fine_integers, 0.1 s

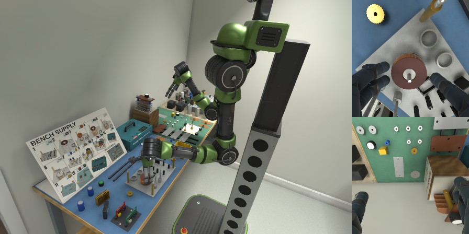R 534 -265 1063, 37 -3 -93, -6 100 -6, 126, tips 0 -75 146, 12 74 147, -12 74 147. L 334 341 851, 3 -1 -100, 72 -70 3, 62, tips 0 40 145, 12 -40 147, -12 -39 146. Base. Camera -71 938 1556, 37 -81 -46, -88 -46 9
53441,-26528,106307,-1020,27565,-648,12610,0,-7487,14558,1152,7366,14673,-1152,7367,14672,33426,34132,85057,28694,12132,415,6184,0,3970,14543,1151,-3975,14700,-1151,-3873,14647,0,0,0

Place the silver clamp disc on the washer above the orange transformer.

53443,-26509,106301,-1021,27568,-644,12610,0,-7483,14560,1151,7360,14675,-1152,7360,14675,33433,34202,86104,28695,12133,419,6191,0,3917,14545,1152,-3942,14702,-1151,-3856,14655,-1,-18,1
